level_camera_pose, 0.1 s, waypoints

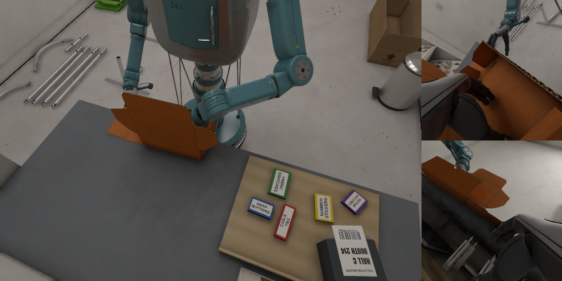R -349 808 633, 12 53 -84, 8 -85 -52, 70, tips 15 4 124, 21 89 125, 4 89 125. L -106 715 458, -6 98 -16, 95 1 -30, 69, tips 15 -4 125, 22 -89 125, 4 -89 125. Base. Camera 1499, -2 85 53, 100 3 0
R413702408512553416508415448070t500500500i500500500m500500500 L473679365494598484595501470069t500500500i500500500m500500500 B500500500

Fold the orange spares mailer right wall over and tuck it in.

R413702408512553416508415447069 L474683364494599485595501469070t500501500
